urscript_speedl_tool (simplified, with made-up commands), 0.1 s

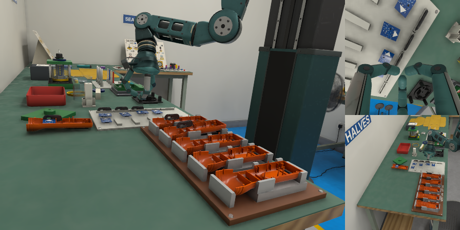R -102 178 828, -16 98 11, -40 -17 90, 13, tips 0 -15 136, 13 7 136, -12 7 136. Base. Camera 225, 2 27 96, 100 -8 0

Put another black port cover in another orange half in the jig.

speedl(in_tool([0.011, -0.025, 0.108, 0.31, -0.33, -0.02]), a=5)
rq_move(233)
set_thumb([0.000, 0.000, 0.000])
set_index([0.000, 0.000, 0.000])
set_middle([0.000, 0.000, 0.000])
set_base([0.000, 0.000, 0.00])
